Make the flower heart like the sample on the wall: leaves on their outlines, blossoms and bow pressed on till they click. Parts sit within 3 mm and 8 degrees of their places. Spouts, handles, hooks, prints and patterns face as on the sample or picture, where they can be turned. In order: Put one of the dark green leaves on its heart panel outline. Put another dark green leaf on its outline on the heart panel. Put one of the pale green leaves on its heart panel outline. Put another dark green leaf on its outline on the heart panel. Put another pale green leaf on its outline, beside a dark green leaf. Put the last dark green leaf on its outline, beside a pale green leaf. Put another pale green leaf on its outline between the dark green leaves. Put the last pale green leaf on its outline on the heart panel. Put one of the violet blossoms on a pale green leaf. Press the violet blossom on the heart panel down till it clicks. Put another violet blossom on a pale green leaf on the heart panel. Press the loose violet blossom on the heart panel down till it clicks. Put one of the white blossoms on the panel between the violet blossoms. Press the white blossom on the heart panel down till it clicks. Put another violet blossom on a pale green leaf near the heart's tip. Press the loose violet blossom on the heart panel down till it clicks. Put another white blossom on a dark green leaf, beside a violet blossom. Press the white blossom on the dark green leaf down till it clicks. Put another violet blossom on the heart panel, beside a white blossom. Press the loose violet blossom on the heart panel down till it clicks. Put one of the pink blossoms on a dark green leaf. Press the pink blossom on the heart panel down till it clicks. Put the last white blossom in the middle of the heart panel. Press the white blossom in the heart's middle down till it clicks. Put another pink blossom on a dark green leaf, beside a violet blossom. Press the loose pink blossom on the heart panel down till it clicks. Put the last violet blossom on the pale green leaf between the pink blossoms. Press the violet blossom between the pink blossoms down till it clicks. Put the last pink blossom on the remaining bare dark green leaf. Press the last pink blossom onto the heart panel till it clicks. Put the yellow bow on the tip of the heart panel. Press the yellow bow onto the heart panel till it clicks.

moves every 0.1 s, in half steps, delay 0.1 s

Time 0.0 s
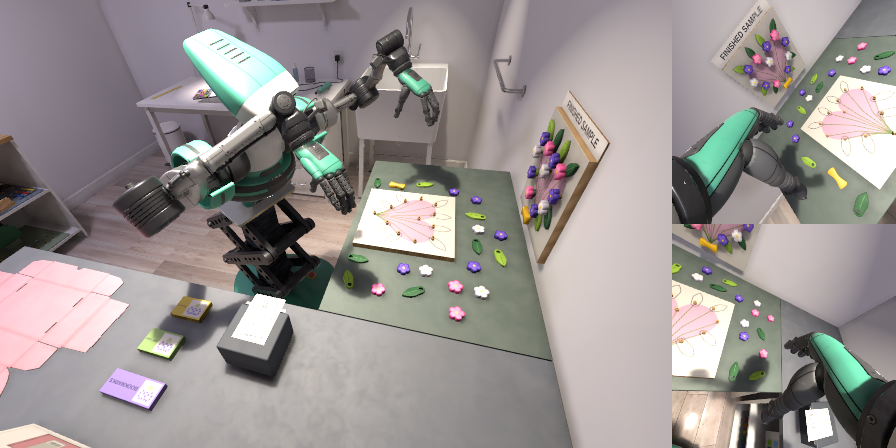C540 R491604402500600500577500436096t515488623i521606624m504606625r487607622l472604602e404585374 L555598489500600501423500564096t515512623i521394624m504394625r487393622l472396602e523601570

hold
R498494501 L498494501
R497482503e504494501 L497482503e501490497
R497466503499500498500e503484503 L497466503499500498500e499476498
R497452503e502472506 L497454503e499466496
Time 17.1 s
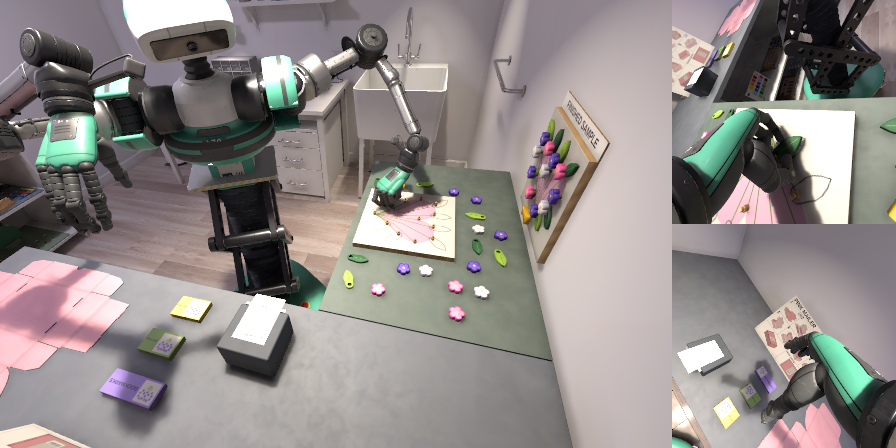C540 R406566355501600500519500402096t515488623i521606624m504606625r487607622l472604602e324552396 L534659462509600504591491540012t517472607i518436608m506455562r490458556l478458550e523552518

L498502501
L498504501
L500504500
L500506500
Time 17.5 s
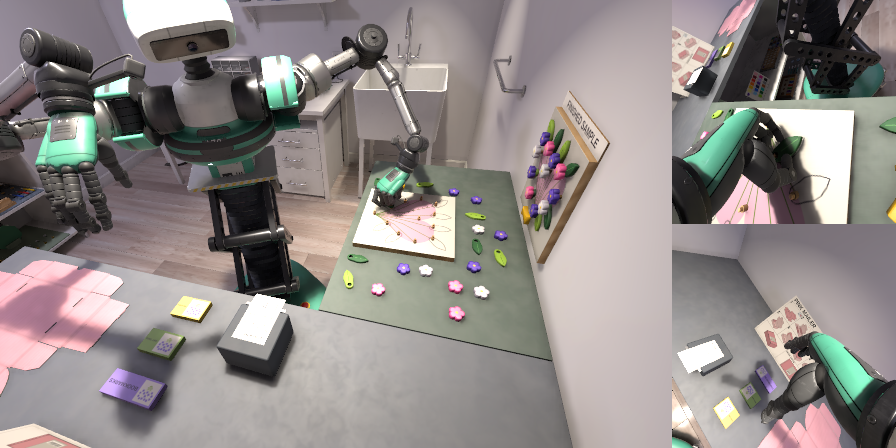C540 R406566355501600500519500402096t515488623i521606624m504606625r487607622l472604602e324552396 L534659463509600504591491540012t517472607i518436608m506455562r490458556l478458550e524552518

L500506500
hold
hold
hold
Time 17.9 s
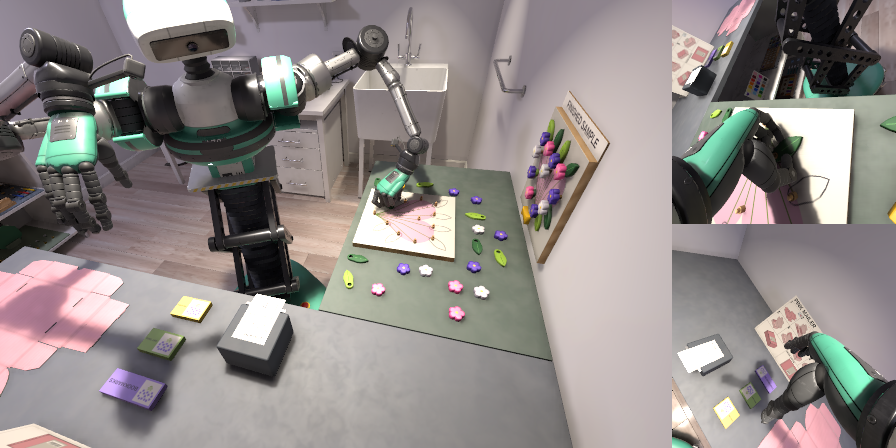C540 R406566355501600500519500402096t515488623i521606624m504606625r487607622l472604602e324552396 L534660463508600504591491540012t517472607i518436608m506455562r490458556l478458550e524552517

L500500500t500497499i501504499
L500502500t501500500i500501500
Lt500501500i500499500
Lt500502500i500498500
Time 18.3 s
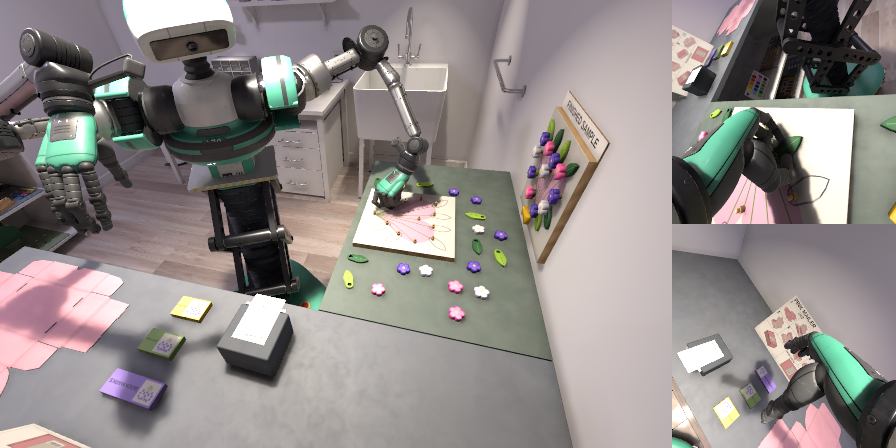C540 R406566355501600500519500402096t515488623i521606624m504606625r487607622l472604602e324552396 L534660462509600504591491540012t518472607i518436608m506455562r490458556l478458550e524552517

Lt500503500i500497499
L500498500t499504501i499497500
L500490500t499502500i499497500m500501502r500501502l500501501
L499480503t499502499i499497500m500501506r500501504l500501503
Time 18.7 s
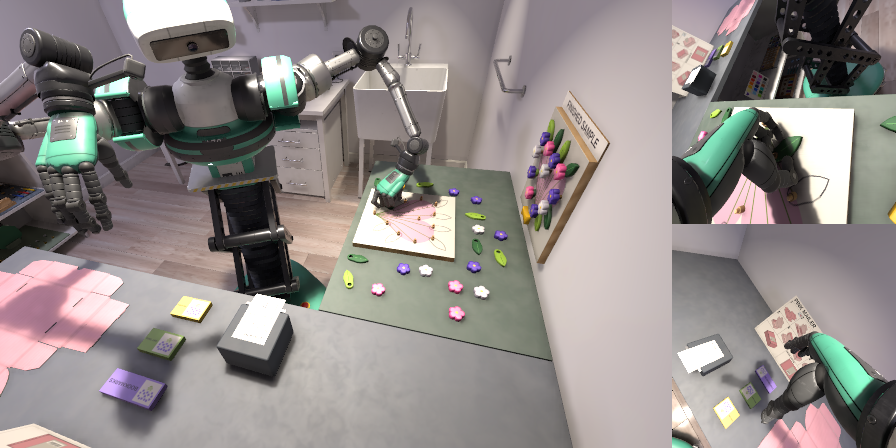C540 R406566355500600500519500402096t515488623i521606624m504606625r487607622l472604602e324552396 L534660462509600504591491540017t517476607i517432608m506455563r490458556l478458551e524553517

L498470513500504500500m500501509r501503505l501502506
L496462527500510500500m500500508r500501506l501501504
L496460554500520500500m500500506
L493464578501530502500r500500504l500500502
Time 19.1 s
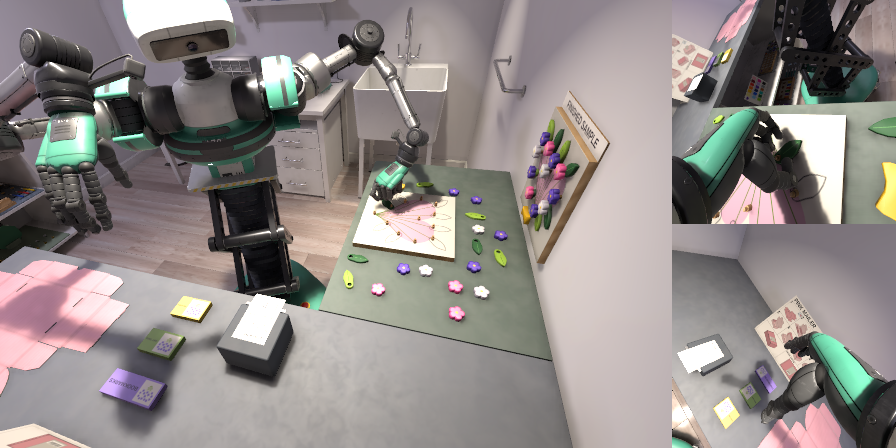C540 R406566355500600500519500402096t515488623i521606624m504606625r487607622l472604602e324552396 L534655465509600503592490537019t517477606i517430608m506457571r490460561l478460555e521549521

L494476592501534502500r500500502
L493492595500536500500r500500502
L493510597502536499500r500500502l500500502
L493524597503536501500
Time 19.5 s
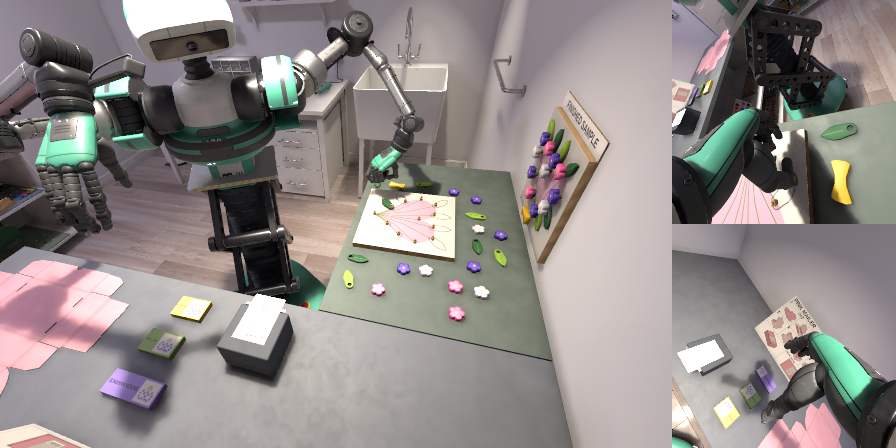C540 R406566355501600500519500402096t515488623i521606624m504606625r487607622l472604602e324552396 L532650485509600500599491512019t517477606i517430608m506457574r490460565l478460557e513544527

L493534588503534501500
L493538576502530499500l501501501
L496536554502520499500
L498528532500512500500
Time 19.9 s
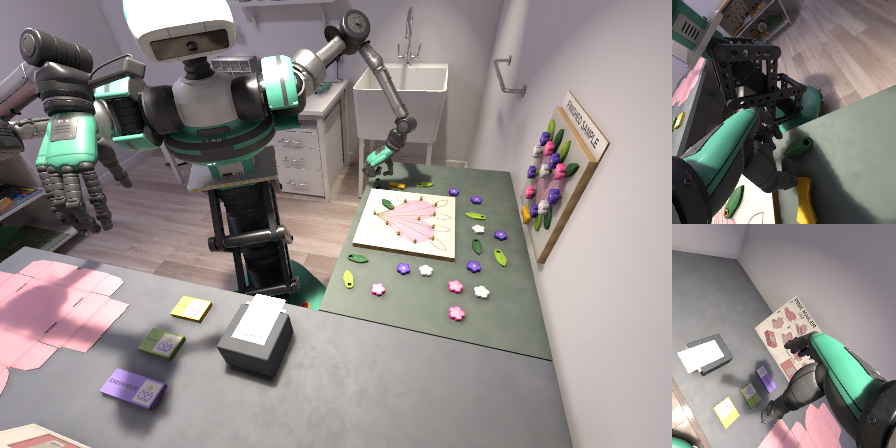C540 R406566355501600500519500402096t515488623i521606624m504606625r487607622l472604602e324552396 L530656500509600499599491491019t517477606i517430608m506457574r490460566l478460559e511543530

L500520513
L499512504
L500506500
L500502500
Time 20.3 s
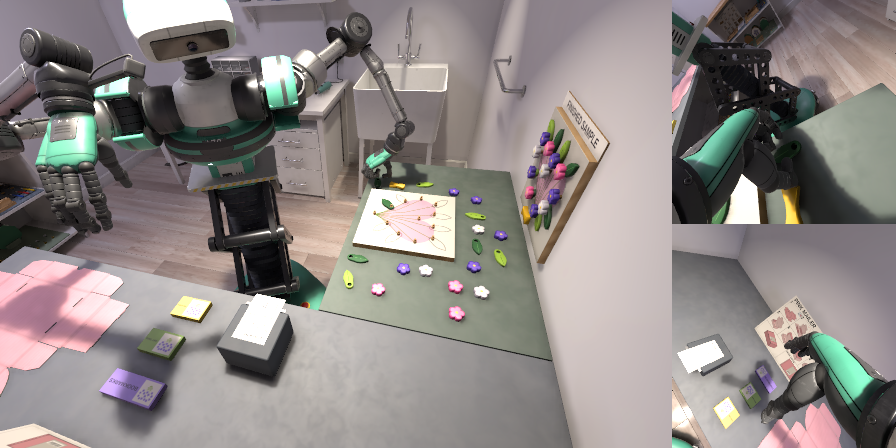C540 R406566355501600500519500402096t515488623i521606624m504606625r487607622l472604602e324552396 L530661505509600498599491486019t517477606i517430608m506457574r490460566l479461559e512545529

hold
hold
L499508498
L501518496t500498500i500503500
L501520496t501495500i501505500
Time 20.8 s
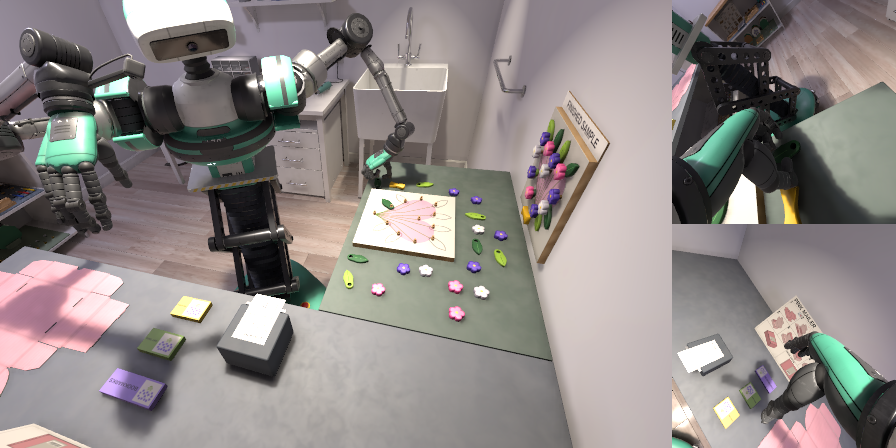C540 R406566355501600500519500402096t515488623i521606624m504606625r487607622l472604602e324552396 L530662505509600498599491486019t517477606i517430608m506457574r490460566l479461559e513545529

L501514497
L500506500i501505500
Lt500498500i500505500
Lt500498500i500505500
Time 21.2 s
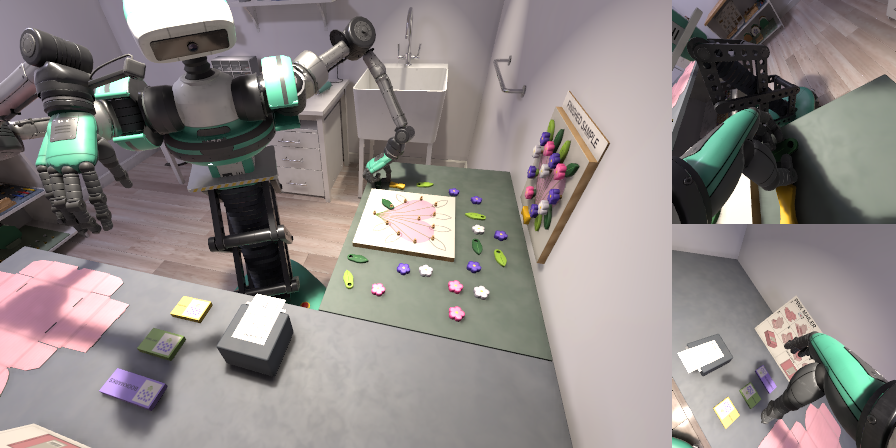C540 R406566355500600500519500402096t515488623i521606624m504606625r487607622l472604602e324552396 L530665504509600498599491486011t517472606i518435608m506457574r490460566l479461559e514547528

L500500500t500502500i500501500
Lt500499498i500502498m500500499r500500499l500500499
Lt500496498i501504497m500500497r500500497l500500497
Lt500493498i501507497l501500497
